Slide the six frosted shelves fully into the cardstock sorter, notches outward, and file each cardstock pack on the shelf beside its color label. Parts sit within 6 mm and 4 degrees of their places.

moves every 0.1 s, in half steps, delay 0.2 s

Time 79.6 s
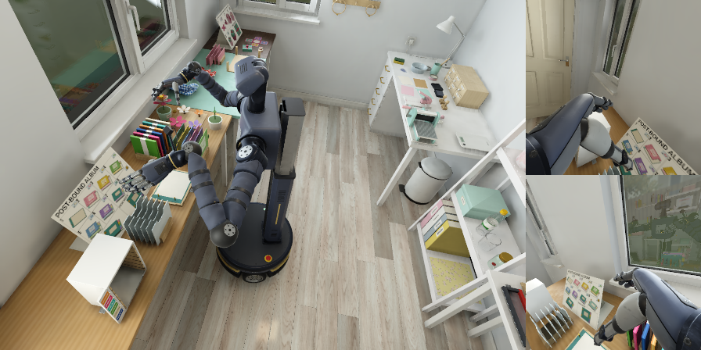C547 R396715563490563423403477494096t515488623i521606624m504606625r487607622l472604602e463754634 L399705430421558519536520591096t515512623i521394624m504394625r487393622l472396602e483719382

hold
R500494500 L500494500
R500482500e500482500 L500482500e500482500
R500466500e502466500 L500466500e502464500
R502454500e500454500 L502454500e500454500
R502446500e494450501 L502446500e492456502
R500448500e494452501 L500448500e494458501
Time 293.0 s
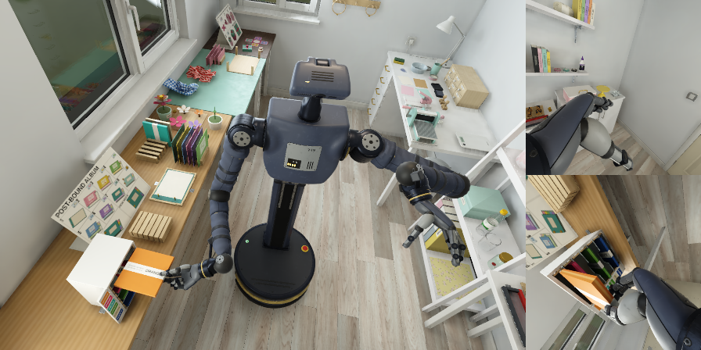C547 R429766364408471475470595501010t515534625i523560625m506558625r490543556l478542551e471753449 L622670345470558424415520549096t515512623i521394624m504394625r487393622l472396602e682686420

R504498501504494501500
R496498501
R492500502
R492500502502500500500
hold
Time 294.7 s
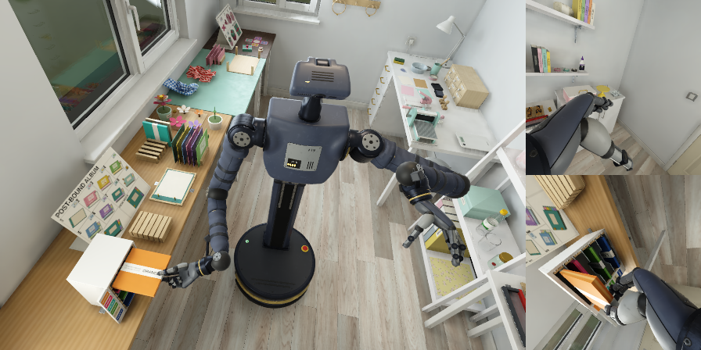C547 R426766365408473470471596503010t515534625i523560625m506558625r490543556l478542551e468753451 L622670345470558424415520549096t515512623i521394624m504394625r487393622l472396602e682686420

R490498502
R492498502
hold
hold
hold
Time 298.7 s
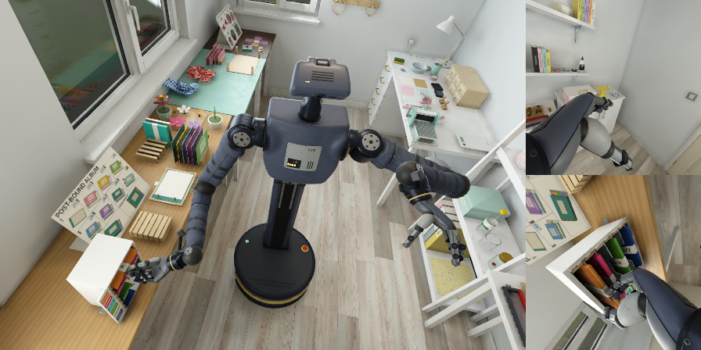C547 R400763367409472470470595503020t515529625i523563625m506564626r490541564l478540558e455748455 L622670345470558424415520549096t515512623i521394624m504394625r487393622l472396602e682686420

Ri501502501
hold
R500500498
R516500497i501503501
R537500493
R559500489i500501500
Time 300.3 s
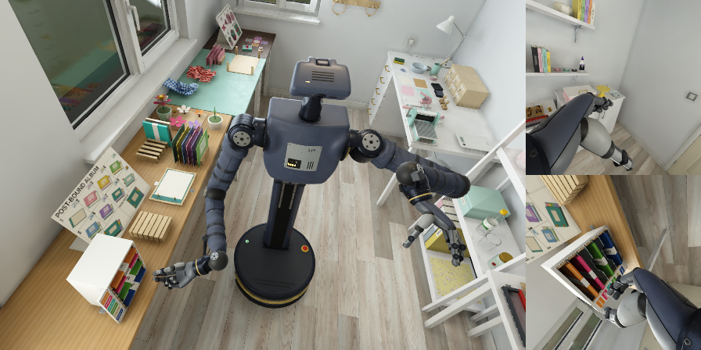C547 R424763363409472470470595503020t515529625i523564625m506564626r490540566l479540559e466752450 L622670345470558424415520549096t515512623i521394624m504394625r487393622l472396602e682686420

B495500500
B485500501
B474500501
B464500502
B455500502
B447500503
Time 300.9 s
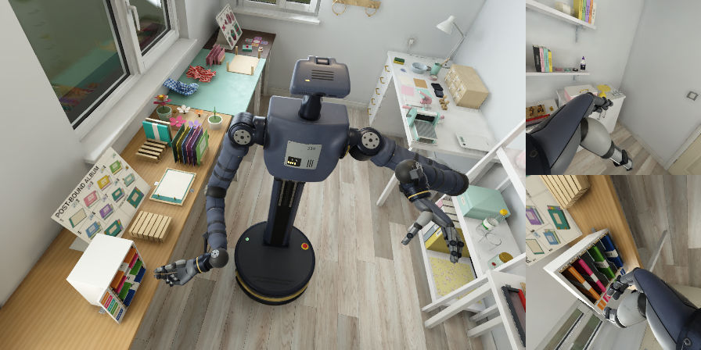C547 R425764368409472470470595504020t515529625i523564625m506564626r490540566l479540559e467752456 L623671349470558424415520549096t515512623i521394624m504394625r487393622l472396602e682686426

B441500503
B436500503
B433500503
B432500504
B433500504
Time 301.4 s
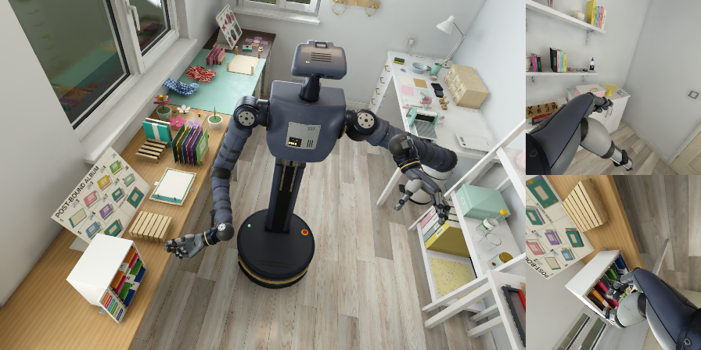C547 R429763400409472469470595503020t515529625i523564625m506564626r490540566l479540559e470752491 L627671383470558424415520548096t515512623i521394624m504394625r487393622l472396602e686686463

B435500503
B439500503
B445500503
B452500502
B461500502
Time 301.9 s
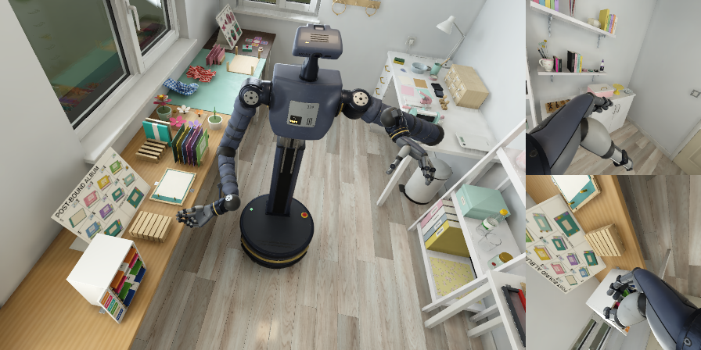C547 R433763431409472468470595502020t515529625i523564625m506564626r490540566l479540559e473752518 L631670416471558423414520547096t515512623i521394624m504394625r487393622l472396602e689686492

B471500501
B481500501
R499504494500500500500
hold
hold
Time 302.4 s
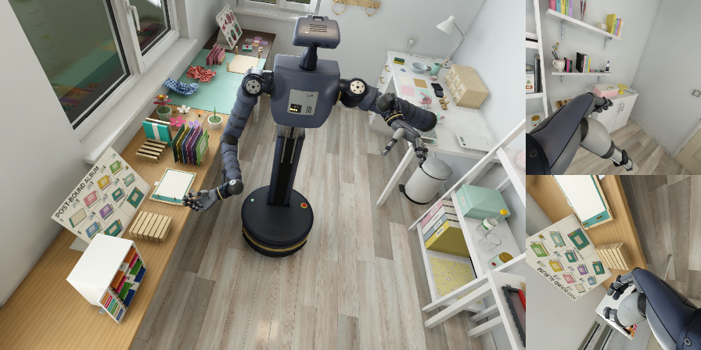C547 R435763449410472468470595502020t515529625i523564625m506564626r490540566l479540559e474752537 L634670437472557423414520547096t515512623i521394624m504394625r487393622l472396602e691686512

hold
hold
hold
hold
hold
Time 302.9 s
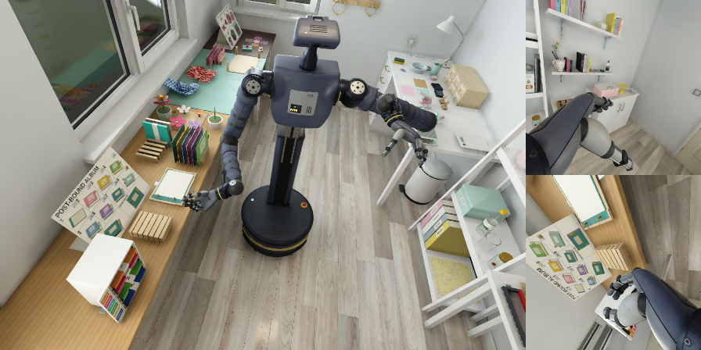C547 R435763449410472468470595502020t515529625i523564625m506564626r490540566l479540559e474752537 L633671436472558423414520547096t515512623i521394624m504394625r487393622l472396602e691686513

hold
hold
R492494514495504497500
R485488527491508494500
R476482543484514489500
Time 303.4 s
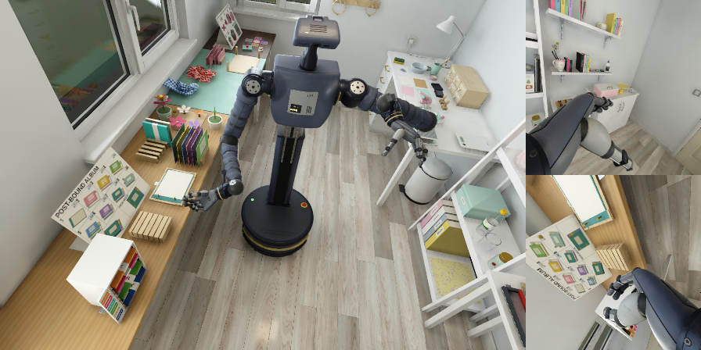C547 R435763449409472468470595502020t515529625i523564625m506564626r490540566l479540559e474752537 L633671436472558423414520547096t515512623i521394624m504394625r487393622l472396602e690686512

R468480557481518485500
R462478568477522484500
R457478573476524482500
R456478578474524483500
R456478580474522483500
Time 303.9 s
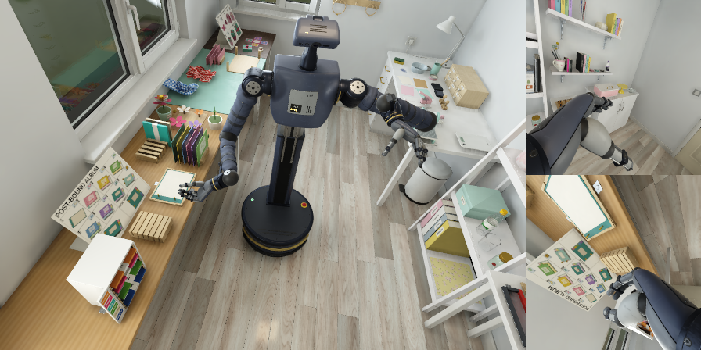C547 R428759462404479484480598491020t515529625i523564625m506564626r490540566l479540559e473752545 L633671436472558423414520547096t515512623i521394624m504394625r487393622l472396602e690686513

R455480584476522482500
R454480586476524480500
R454482588474524481500
R452482589474522483500
R450484591476522482500e513496548
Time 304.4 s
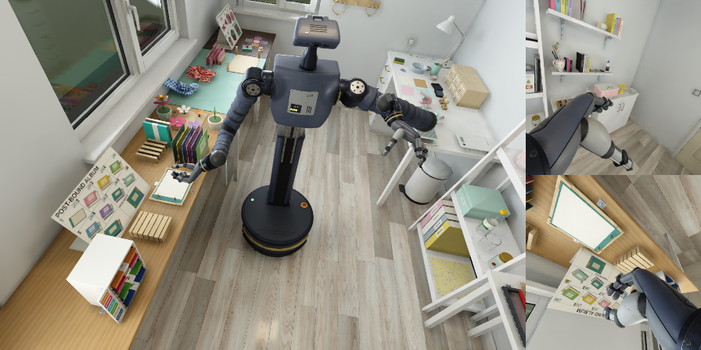C547 R414753487401498511494595469020t515529625i523564625m506564626r490540566l479540559e472752562 L633670436472558423414520547096t515512623i521394624m504394625r487393622l472396602e691686513

R451486593476524482500
R451490595474524483500
R451492595474522483500
R449494595476522482500
R450496597476522482500
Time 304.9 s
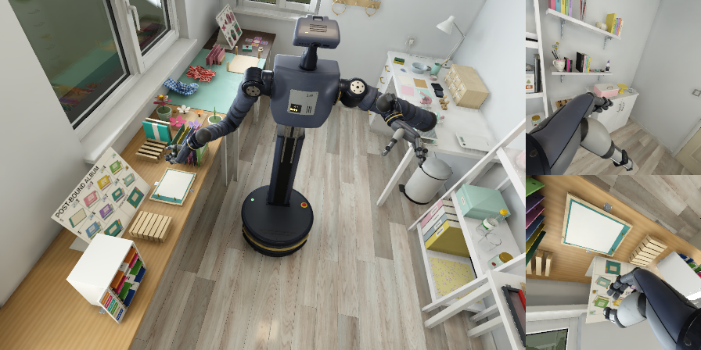C547 R402751510405517528501586449020t515529625i523564625m506564626r490540566l479540559e475750572 L633670436472558423414520547096t515512623i521394624m504394625r487393622l472396602e691686513

R450500597474522483500e512496520
R451502597474522483500e507498515
R451506597474524483500e500496512
R451508595474524483500e492492512
R453512595476522482500e487490509
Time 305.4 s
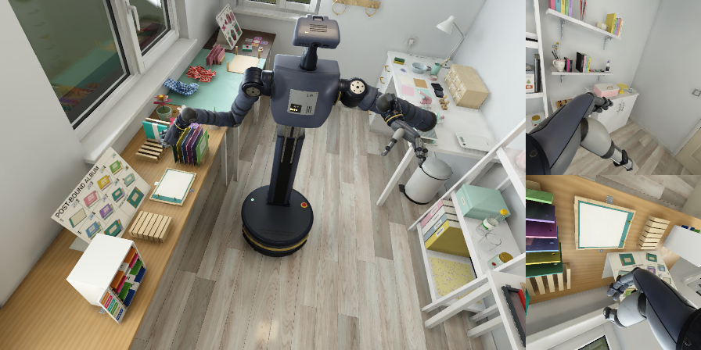C547 R390751537417540539502571430020t515529625i523564625m506564626r490540566l479540559e477749580 L633670436472558423414520547096t515512623i521394624m504394625r487393622l472396602e691686513

R453516595476522482500e481490508
R455518592474522483500e477488507
R454520590475522485500e471486508
R456524588475522485500e467482506
R457528586476522482500e463478507
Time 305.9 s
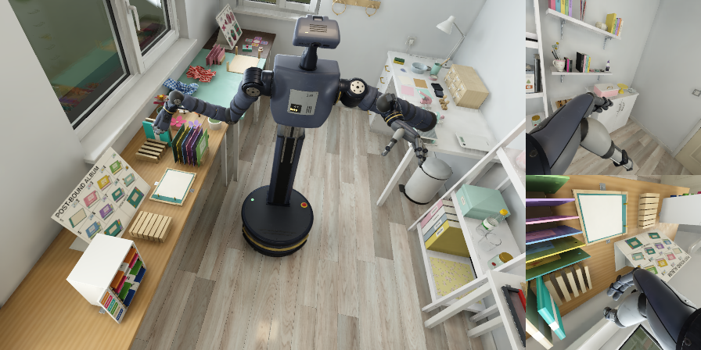C547 R378756563435563542496553415020t515529625i523564625m506564626r490540566l479540559e473746582 L633670436472558423414520547096t515512623i521394624m504394625r487393622l472396602e691686513

R459530585476522482500e459474508
R461532581477522484500
R466530568479520486500
R474528554484516489500
R483524538488512492500
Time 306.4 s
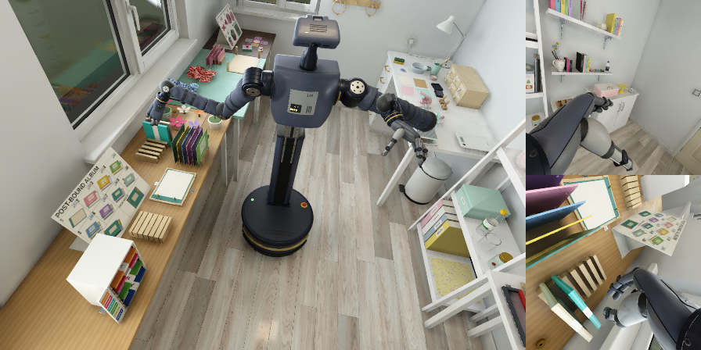C547 R367764586455581536485533407020t515529625i523564625m506564626r490540566l479540559e463740584 L633670436472558423414520547096t515512623i521394624m504394625r487393622l472396602e691686513

R488518525493508495500
R494512513
R497508505
R500506502500500500500
R500502500
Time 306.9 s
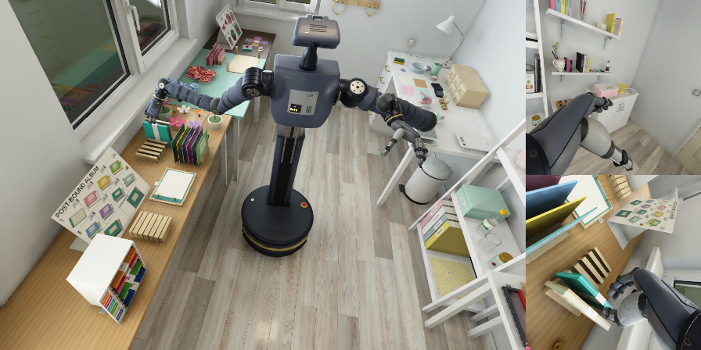C547 R363770595464588531477524406020t515529625i523564625m506564626r490540566l479540559e457735586 L633670436472558423414520547096t515512623i521394624m504394625r487393622l472396602e691686513

R500500500
hold
R500502500
R500514500
R500526498498500500500
R500534498
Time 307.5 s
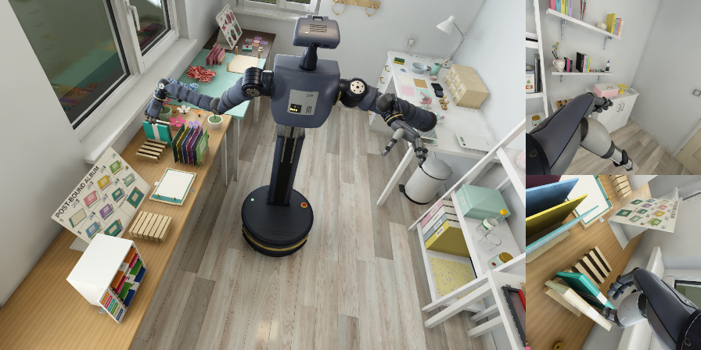C547 R362771595464588531477524406020t515529625i523564625m506564626r490540566l479540559e457735586 L633670436472558423414520547096t515512623i521394624m504394625r487393622l472396602e691686513

R500538500
R500534500
R500528500
hold
R500506500
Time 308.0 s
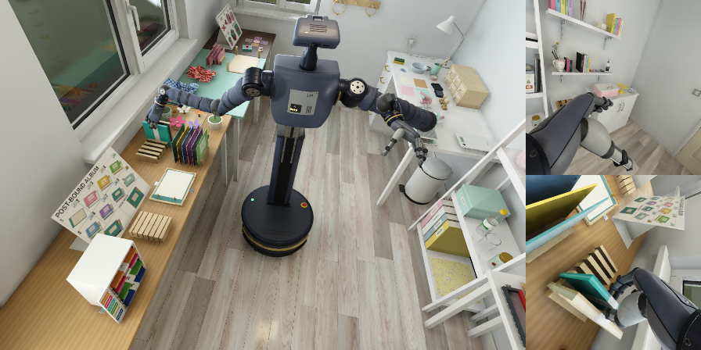C547 R362780595464588531477524405020t515529625i523564625m506564626r490540566l479540559e457736585 L633670436472558423414520547096t515512623i521394624m504394625r487393622l472396602e691686513

hold
hold
Rt500505500i500496500m500495500
Rt500506500m500494500
Rt500506500i500495500m500494500
Rt500502500i500499500m500494500
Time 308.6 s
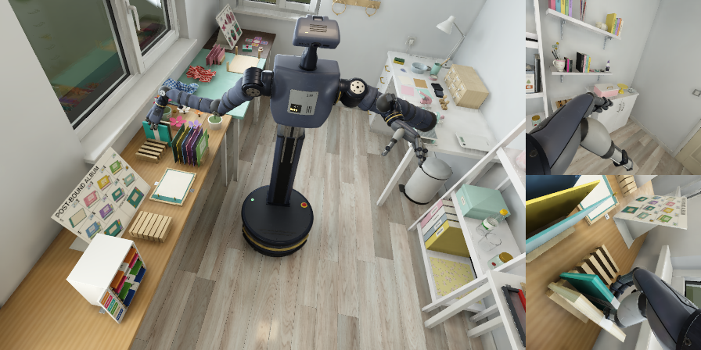C547 R362782595464588531477524405019t515530625i523564625m506563626r490540566l479540559e457736584 L633670436472558423414520547096t515512623i521394624m504394625r487393622l472396602e691686513

Rt500506498i500498499m500497498r500500499
Rt501514495i499495498m499495497r500500497l500500498
R500500500t502521492i499492497m499493495
Ri499491497m499491496r500500497l500500497
Rr500500497
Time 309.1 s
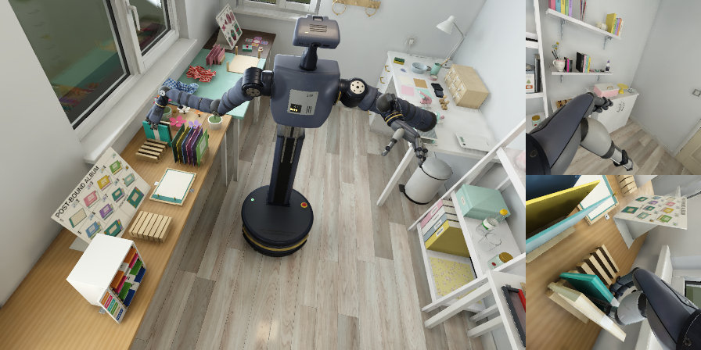C547 R362782595464588531477524405011t515535624i524561625m506559626r490540565l479540558e457736584 L633670436472558423414520547096t515512623i521394624m504394625r487393622l472396602e691686513

Rl501501498
Ri498491497r500500497l501501498
Rr500500497l500501498
R502496500
R500482500r500501497l500500498
R500466500
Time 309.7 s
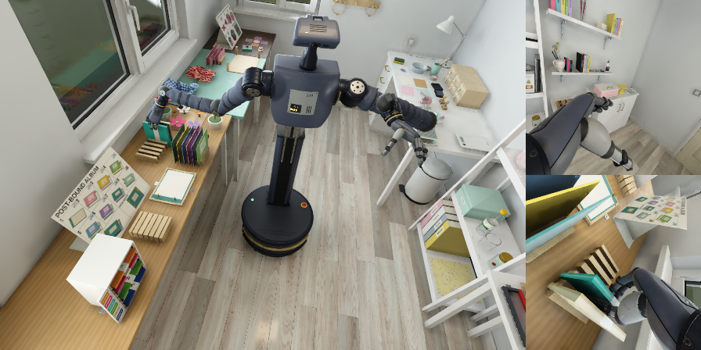C547 R362782595464588530477523405010t515535624i524561625m506559625r491540560l479541554e457736584 L633670436472558423414520547096t515512623i521394624m504394625r487393622l472396602e691686513

R500450500
R502444500r499501499l500501498e493494503
R500448502
R500462500
R500480500t501517494i499490497m500490495r500501499
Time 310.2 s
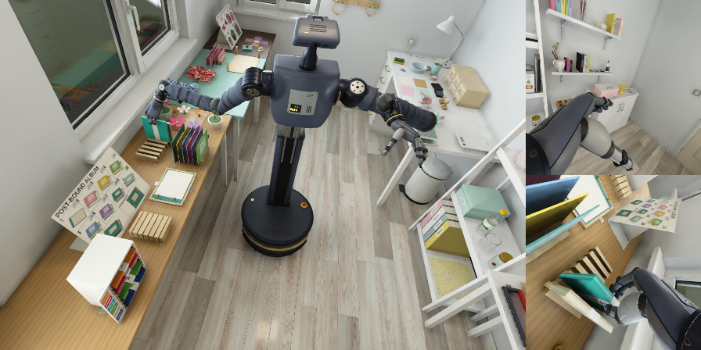C547 R362770595464588530478523405009t515536624i524561625m506559626r490541557l479541551e456735586 L633670436472558423414520547096t515512623i521394624m504394625r487393622l472396602e690686512

hold
hold
hold
R499482486502496502500
R500464467505492505500
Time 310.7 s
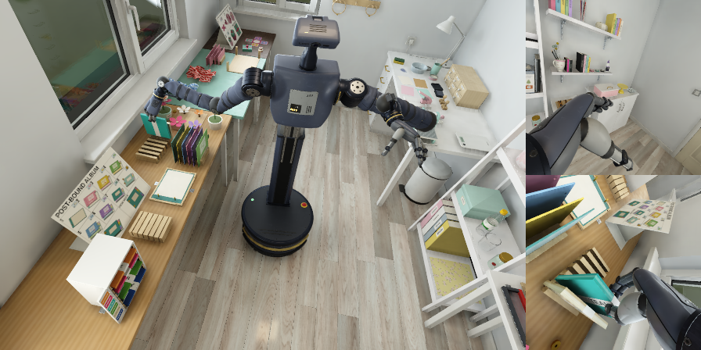C547 R362768595464588531477524405009t515536624i524561625m507559626r490542556l478542551e456734586 L633670436472558423414520547096t515512623i521394624m504394625r487393622l472396602e690686512

R501452443510486510500
R505452422514480511500
R509452409517476515500
R514458402519476517500e510518478
R521466398519474517500e512520479
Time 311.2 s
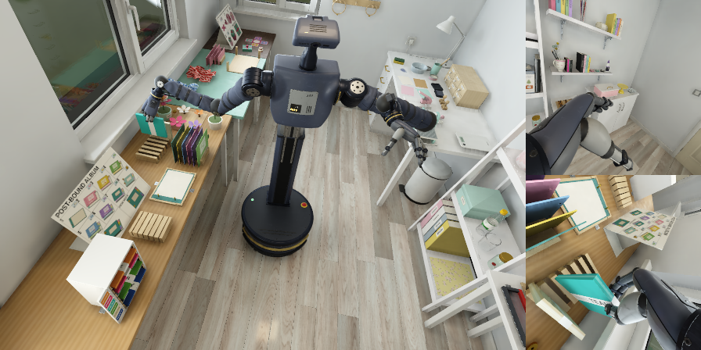C547 R362757579451581533489532406009t515536624i524561625m507559626r490542556l478542551e458737584 L633670436472558423414520547096t515512623i521394624m504394625r487393622l472396602e690686512

R527474399521474514500e513516485
R534482400521474514500e514514489
R538486401521474516500e517514491
R545494404521474516500e517514495
R549500405523474516500e517512495
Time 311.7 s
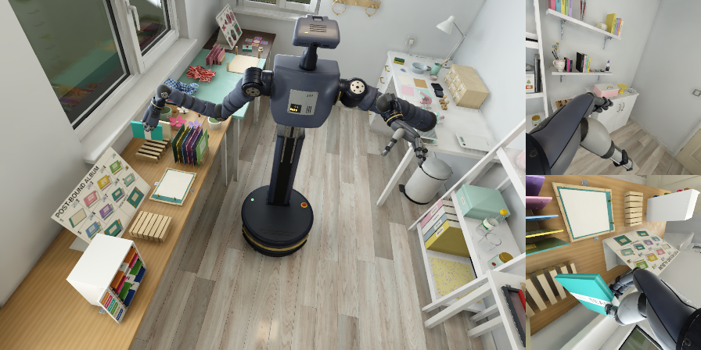C547 R368750554434567534503548412009t515536624i524561625m507559626r490542556l478542551e460740580 L633670436472558423414520547096t515512623i521394624m504394625r487393622l472396602e690686512

R553508406523474516500e517512495
R558512407523476516500
R562518411523476516500
R565522414523476516500
R568526418523478516500
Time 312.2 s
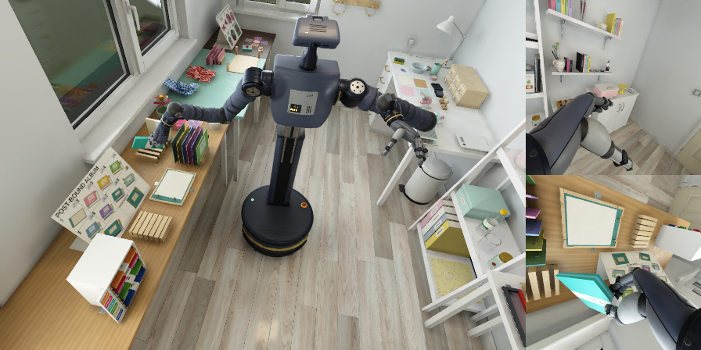C547 R382751528418548530513567427010t515535624i524561625m507559625r490542556l478542551e465744579 L633670436472558423414520547096t515512623i521394624m504394625r487393622l472396602e690686513

R568528420523480516500e508512480
R570530421523480516500
R573532423523480516500
R573534427521480516500
R574536429522480518500
